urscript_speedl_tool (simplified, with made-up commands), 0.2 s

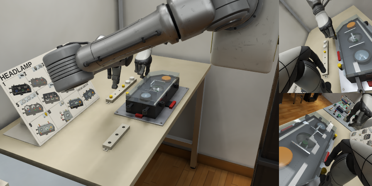R 23 615 1343, 0 100 0, -42 0 -91, 12, tips 16 31 122, 18 71 123, 7 47 80, -11 44 71. L -100 550 1114, 0 100 0, -7 0 -100, 14, tips 16 -30 122, 18 -72 123, 7 -47 80, -11 -43 71. Base. Camera 694, 0 47 88, 100 1 0

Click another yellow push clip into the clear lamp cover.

right: speedl(in_tool([0.000, 0.000, -0.053, -0.01, 0.01, 0.02]), a=5)
right: rq_move(224)
right: set_thumb([0.000, 0.000, 0.000])
right: set_index([0.000, 0.000, 0.000])
right: set_middle([0.000, 0.000, 0.000])
right: set_ring([0.000, 0.000, 0.000])
left: speedl(in_tool([0.000, 0.000, 0.000, 0.00, 0.00, 0.00]), a=5)
left: rq_move(221)
left: set_thumb([0.000, 0.000, 0.000])
left: set_index([0.000, 0.000, 0.000])
left: set_middle([0.000, 0.000, 0.000])
left: set_ring([0.000, 0.000, 0.000])
set_base([0.000, 0.000, 0.00])
